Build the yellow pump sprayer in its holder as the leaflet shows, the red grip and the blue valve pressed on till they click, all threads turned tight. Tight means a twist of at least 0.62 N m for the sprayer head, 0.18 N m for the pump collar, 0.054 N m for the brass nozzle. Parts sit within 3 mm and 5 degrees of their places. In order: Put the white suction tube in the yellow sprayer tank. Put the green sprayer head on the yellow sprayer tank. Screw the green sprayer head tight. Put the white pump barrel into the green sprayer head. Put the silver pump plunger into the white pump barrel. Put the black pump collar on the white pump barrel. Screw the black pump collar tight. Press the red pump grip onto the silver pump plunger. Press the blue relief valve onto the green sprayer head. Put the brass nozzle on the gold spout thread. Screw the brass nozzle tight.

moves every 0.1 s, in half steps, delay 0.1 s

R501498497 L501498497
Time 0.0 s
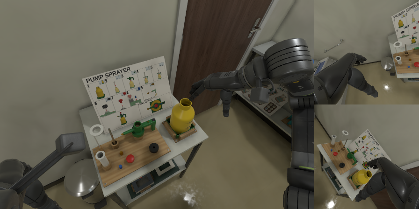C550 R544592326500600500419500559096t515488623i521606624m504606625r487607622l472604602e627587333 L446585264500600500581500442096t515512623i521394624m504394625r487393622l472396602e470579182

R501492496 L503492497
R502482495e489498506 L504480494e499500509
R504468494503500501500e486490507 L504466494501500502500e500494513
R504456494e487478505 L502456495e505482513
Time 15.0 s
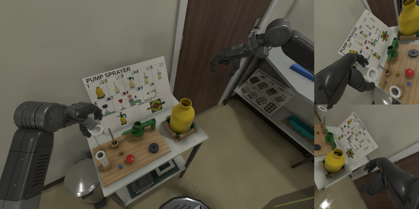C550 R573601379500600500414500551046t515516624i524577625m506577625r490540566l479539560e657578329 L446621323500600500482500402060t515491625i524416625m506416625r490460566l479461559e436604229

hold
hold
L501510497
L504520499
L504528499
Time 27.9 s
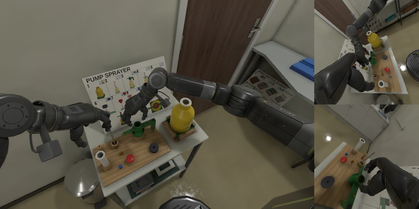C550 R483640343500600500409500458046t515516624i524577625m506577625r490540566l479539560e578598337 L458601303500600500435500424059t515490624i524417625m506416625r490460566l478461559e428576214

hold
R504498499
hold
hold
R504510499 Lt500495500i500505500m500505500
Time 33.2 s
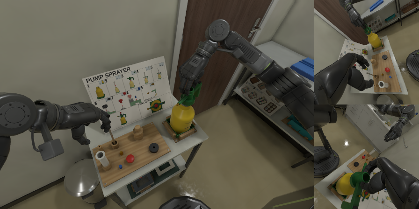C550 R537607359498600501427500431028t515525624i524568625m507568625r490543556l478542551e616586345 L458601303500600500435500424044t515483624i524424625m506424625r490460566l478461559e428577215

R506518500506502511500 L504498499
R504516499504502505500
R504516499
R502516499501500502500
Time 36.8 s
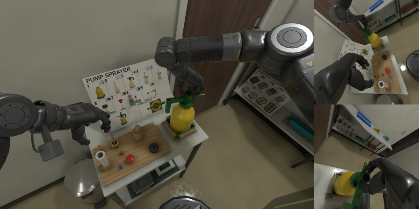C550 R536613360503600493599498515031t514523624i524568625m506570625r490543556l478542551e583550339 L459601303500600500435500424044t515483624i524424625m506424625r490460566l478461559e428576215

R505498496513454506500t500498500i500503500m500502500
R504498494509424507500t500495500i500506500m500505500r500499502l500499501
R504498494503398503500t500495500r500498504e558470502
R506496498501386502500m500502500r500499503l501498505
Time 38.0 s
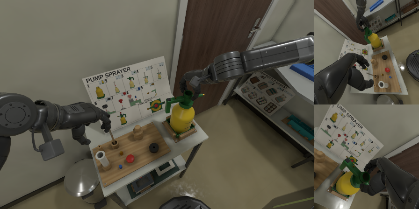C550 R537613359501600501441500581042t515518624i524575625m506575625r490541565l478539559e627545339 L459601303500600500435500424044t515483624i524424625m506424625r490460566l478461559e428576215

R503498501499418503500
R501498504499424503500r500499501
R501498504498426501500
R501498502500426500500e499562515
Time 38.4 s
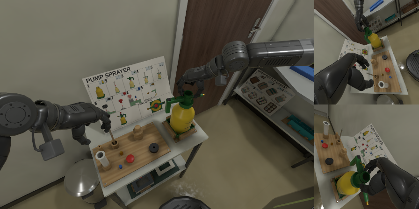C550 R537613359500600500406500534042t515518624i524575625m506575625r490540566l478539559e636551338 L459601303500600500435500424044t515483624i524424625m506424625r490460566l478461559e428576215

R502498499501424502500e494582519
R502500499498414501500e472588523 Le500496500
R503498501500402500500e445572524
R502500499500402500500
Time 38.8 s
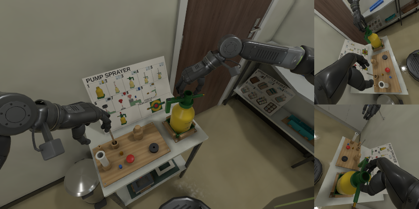C550 R537613360500600500406500467042t515518624i524575625m506575625r490540566l478539559e630570343 L459602304500600500435500424044t515483624i524424625m506424625r490460566l478461559e428576215

R499496498501420502500
R499498496500446500500
R501498497500474500500
hold
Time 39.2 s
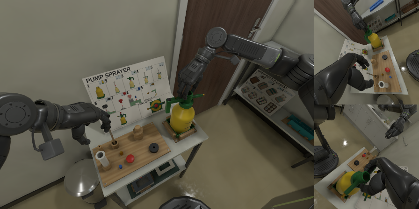C550 R537613359499600499427499431042t515518624i524575625m506575625r490540566l478539559e621573345 L459601303500600500435500424044t515483624i524424625m506424625r490460566l478461559e428576214

R504498499
hold
hold
hold
Rt500504500i500496500m501496500
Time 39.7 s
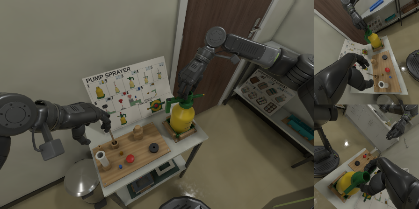C550 R537613359499600500427499431042t515518624i524575625m506575625r490540566l478539559e621573345 L459601303500600500435500424044t515483624i524424625m506424625r490460566l478461559e428576214

hold
Ri500496500m500496500
Rt500503500i500496500m500501500
Ri500496500
Rt500503500i500501500
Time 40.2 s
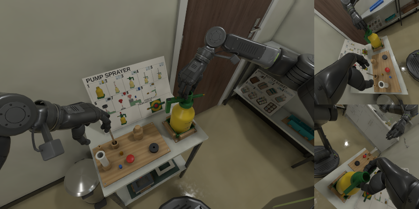C550 R537613359499600500427499431034t515523624i524571625m507573625r490540566l478539559e621573345 L459601303500600500435500424044t515483624i524424625m506424625r490460566l478461559e428576214

Rt500503500
Rt500503500i499497500m500498500r500500499
Rt500505499i499494499m500497499r500500497l501500498
Rm500497499
R502500499500510500500t500505499i499494499m500497500r500500497l501500497
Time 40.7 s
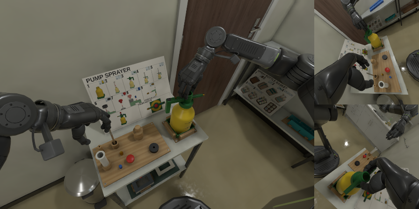C550 R537613359499600500427499431031t515525624i524571625m507572624r490540564l479539558e621573345 L459601303500600500435500424044t515483624i524424625m506424625r490460566l478461559e428576215

R502500499500532500500t500507499m500497500r500500497
R504500499502560499500t501508498i499494499r500500497l500500498e550488490
R504500499502586499500t502510498m499496499r500500497l500500498 Le500500500
R504500499500600500500t503511498i499494499m499495499l500501498
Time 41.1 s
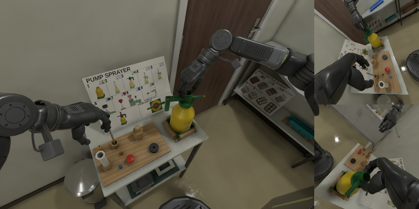C550 R537613359500600500407501464030t514525624i524570625m507571625r490540561l479539555e630570343 L459602303501600500435500424044t515483624i524424625m506424625r490460566l478461559e428577215

R503500501501596502500t503509498m500496499r500501498
R502502499501586502500t503510498m500495499l500501499
R502502499500584500500i499493499l500501499e516468490
R502502499500584500500r499501499
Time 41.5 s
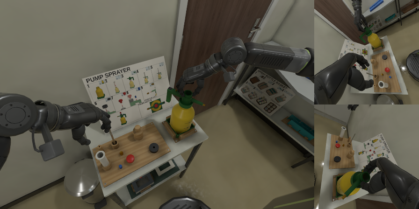C550 R537613359500600500404500528030t515525624i524570625m506571625r490541559l479541553e637564340 L459601303500600500435500424044t515483624i524424625m506424625r490460566l478461559e428576215

R502500499500584500500t502511497e487468500
R502502499500588500500
R503502501499596498500t503513497i499492498m500495498r500501499l500500499e447470513
R502502499499604498500t503514497m499494498
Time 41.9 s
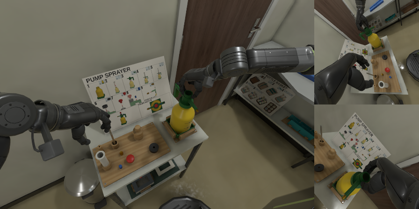C550 R537613359499600500432499574030t514525624i524569626m506570625r490541558l478541553e635559340 L459601303500600500435500424044t515483624i524424625m506424625r490460566l478461559e428576215

R502502499499612498500t503516496i499492498r500501499
R500502500499616498500e388480515
R500502500499618498500
R502502499499618498500r500501499l500501499e387476499
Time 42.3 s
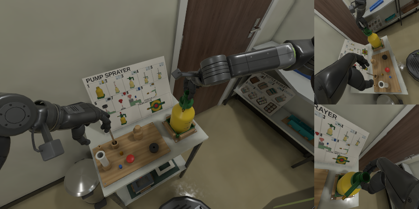C550 R537613359499600500505500600029t514525624i524568625m506570624r490542557l478541552e617555343 L459601303500600500435500424044t515483624i524424625m506424625r490460566l478461559e428576215

R503504497499618496500e387450482
R504502499499618496500e390434468
R503502501499620498500e399446462
R503502501498608501500e419474472
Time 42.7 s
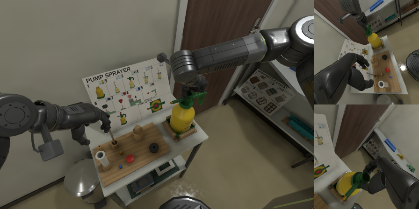C550 R537613359500600501584499554029t514525624i524568625m506570624r490543556l478542551e590543338 L458601303500600500435500424044t515483624i524424625m506424625r490460566l478461559e428576215

R502500499498584501500e444490480
R504500499498556501500
R504500499498528501500
hold
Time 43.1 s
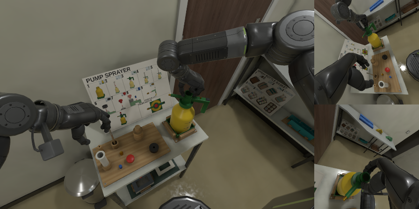C550 R537613360501600501599499515029t514525624i524568625m505570624r490543556l478542551e583542336 L459601304500600500435500424044t515483624i524424625m506424625r490460566l478461559e428576215

hold
hold
Rt504513497i499494499m500495499
Rt502505499i500498499m500498499
R502500499500498500500t500499500i500501500m500501500
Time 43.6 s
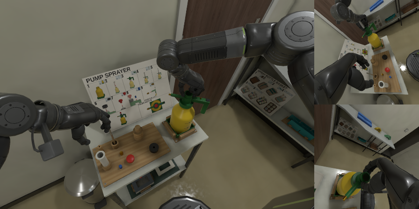C550 R537613359501600500599499514030t514525624i524569625m506570624r490543556l478542551e582542336 L459601303500600500435500424044t515483624i524424625m506424625r490460566l478461559e428576215

R502500499500494500500t500499500i500501500
R504500499498476501500t500498500i500502500m500502500
R504500499498454501500t500498500i500503500m500503500
R504500499500424500500t500497500i500504500m500504500e533472497
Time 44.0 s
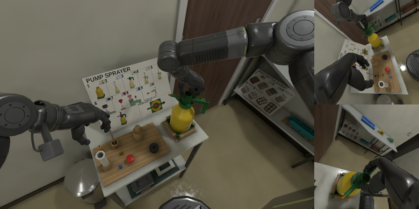C550 R537613360501600500597500525034t514522624i524570625m506572624r490543556l478542551e583542336 L458601303501600500435500424044t515483624i524424625m506424625r490460566l478461559e428576215

R503498497501400502500t500497500m500501500
R505498496501388502500
R506496498500384500500e584478503
R504498499500382500500
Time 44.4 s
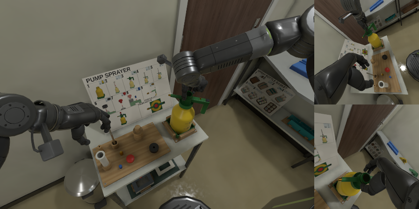C550 R537614359500600500557500582040t514519624i524574625m506574624r490543556l478542551e594537336 L459601303501600500435500424044t515483624i524424625m506424625r490460566l478461559e428576215

R502498499500384500500i500501500m500501500r500499502l501498502e603500503
R504498499501386502500
R504498499501386502500t501500500m500501501r500497504l500499502e613524499
R504498501501392502500i500501500m501501501r500497504l500499505
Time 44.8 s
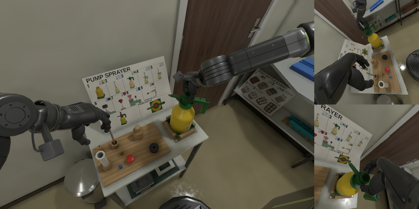C550 R537614359501600500466500594041t514519624i524575625m506575625r490541559l478540553e620538337 L459601303501600500435500424044t515483624i524424625m506424625r490460566l478461559e428576215

R504498501498402501500r500498504
R503498501498412501500l501499504
R501498502499420503500r500500502
R501498502499426503500r500500502l501500502e532546505
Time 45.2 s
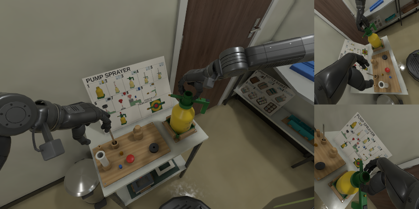C550 R537614359501600500419501559042t514519624i524575625m506575625r490539563l479539558e631543336 L459601303500600500435500424044t515483624i524424625m506424625r490460566l478461559e428576215

R501498502499428503500e524564513
R503498501501426502500r500501501l500500501e513584519
R503498501501424502500r500501501e495584521
R503498501500418500500r500501501e477584523
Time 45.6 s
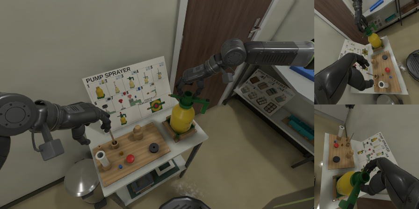C550 R537613359500600500401500511042t514519624i524575625m506575625r490540565l479539559e636556339 L459601304500600500435500424044t515483624i524424625m506424625r490460566l478461559e428576215

R502498499500404500500e452580526 Le501500502
R502500499500402500500
R499498498501416502500
R499496498500438500500
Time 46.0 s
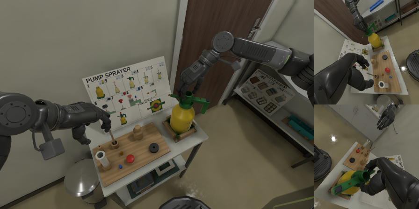C550 R537614360500600500415500448042t514519624i524576625m507575625r490540566l479539559e628571343 L459601304500600500435500424044t515483624i524424625m506424625r490460566l478461559e428576215

R501498497500468500500
R503498497500488500500
hold
R502498499
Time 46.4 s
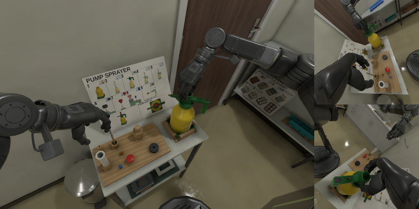C550 R537613359499600499428499431042t514519624i524576625m506575625r490540566l479539559e621572345 L459601303500600500435500424044t515483624i524424625m506424625r490460566l478461559e428576215

hold
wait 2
R501500497
R501500497502500499500
hold
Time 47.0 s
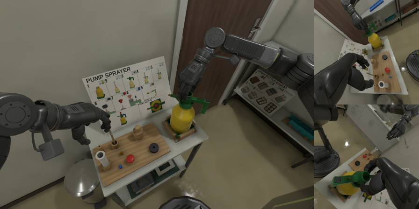C550 R537614359500600499428499431042t514519624i524576625m506575625r490540566l479539559e620572345 L459601303500600500435500424044t515483624i524424625m506424625r490460566l478461559e428576215

hold
R502498499t501503500i500496500m500496500
Rt501504500i500495500m500495500
Ri500495500m500495500
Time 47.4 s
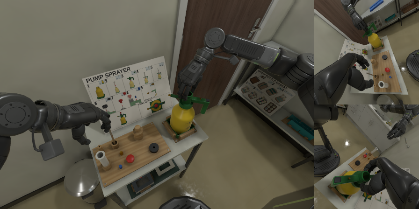C550 R537614359500600500428500431037t515521624i524573625m507572625r490540566l479539559e620572345 L459601303500600500435500424044t515483624i524424625m506424625r490460566l478461559e428576215

R502498499t500503501i500501500m500501500
Rt500501500i499499500m500499499
Rt500507498i499495499m500495498r500500499l500500499
Rt501512497i499491498m499491497r500500497l501500497
Rt501515497i499491498m499491498
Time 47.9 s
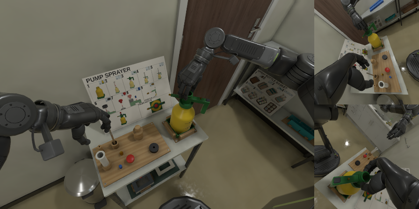C550 R537614360500600500428500431033t515523624i524571625m506570625r490540564l479539558e620572345 L459601303500600500435500424044t515483624i524424625m506424625r490460566l478461559e428576215

R502498499500508500500t501513497r500500497l501501497
R502498499500528500500t501507499i500495500m500496500r500500497
R504500499500554500500t501504500i500497500m500497500l500500498
R506500498500582500500m500497499r500501498l500501499e567482484
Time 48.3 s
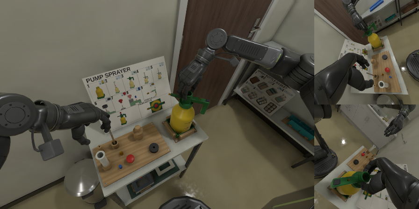C550 R537614360500600500419500441032t514524624i524571626m506570625r490540561l479540555e622572345 L459601303501600500435500424044t515483624i524424625m506424625r490460566l478461559e428576215

R504500499500598500500e571464478 Le500498500
R504500499501596502500
R504500499501588502500
R502504499501584502500t502507499i499494499m500496500r500500501l500499501
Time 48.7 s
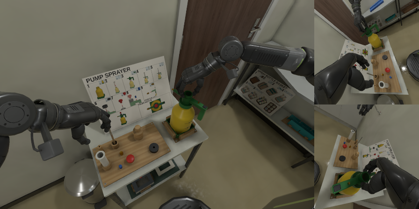C550 R537613359500600500401500511031t514524624i524570625m506569625r490541560l479541554e636565340 L459601303500600500435500424044t515483624i524424625m506424625r490460566l478461559e428576215

R502502499500584500500t503506499e506466493
R502502499500584500500e487460498
R502502499500586500500t503507499
R501504497499594498500
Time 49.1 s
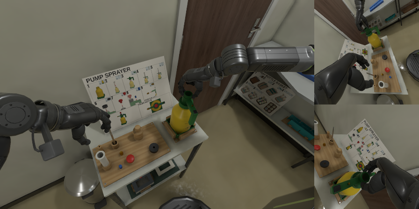C550 R537613359499600500419500559030t514524624i524569625m506568625r490541561l479540555e636560339 L459601303500600500435500424044t515483624i524424625m506424625r490460566l478461559e428576215

R501504497499604498500e430474517
R502504499499610498500
R500504500501614497500e390476515
R500504500501618497500
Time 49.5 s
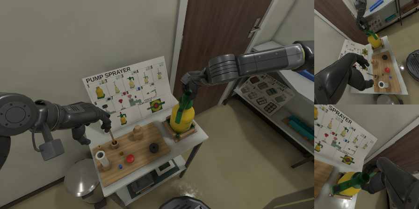C550 R537614359499600500479500598030t514523624i524569625m506568625r490541561l479540555e624555342 L459601303500600500435500424044t515483624i524424625m506424625r490460566l478461559e428576215

R500504500499620496500e384484502
R499504498499618496500e386460486
R502504499499618496500e388446473
R502504499499616498500t505509498i499497499e399456469
